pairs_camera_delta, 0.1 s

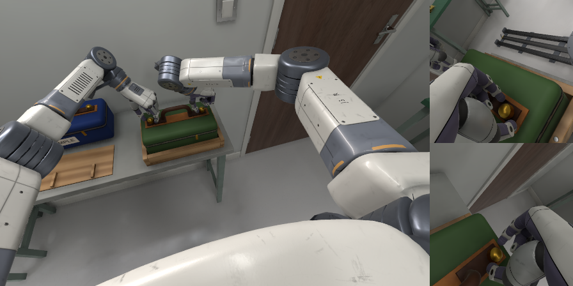R -52 -142 685, 0 59 81, 72 -56 41, 17, tips 15 24 124, 15 70 126, 6 43 74, -10 40 66, -22 39 59. L -243 -90 653, 0 59 80, -97 -18 14, 18, tips 15 -24 124, 15 -70 125, 6 -43 74, -10 -40 66, -21 -39 59. Base. Camera 632, 0 -59 -81

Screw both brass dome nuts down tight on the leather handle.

R: position x=+0 y=+4 z=+5 rotation rx=-0.1 ry=+0.0 rz=+0.0 thumb thumb_x=+0 thumb_y=+0 thumb_z=+0 index index_x=+0 index_y=+0 index_z=+0 middle middle_x=+0 middle_y=+0 middle_z=+0 ring ring_x=+0 ring_y=+0 ring_z=+0 little little_x=+1 little_y=+0 little_z=+0 | L: position x=+0 y=+0 z=+0 grip=-1 thumb thumb_x=+0 thumb_y=+0 thumb_z=+0 index index_x=+0 index_y=+0 index_z=+1 middle middle_x=+0 middle_y=+0 middle_z=+0 ring ring_x=+0 ring_y=+0 ring_z=+0 little little_x=+1 little_y=+0 little_z=+0 | base forward=+0 left=+0 turn_left=+0.0
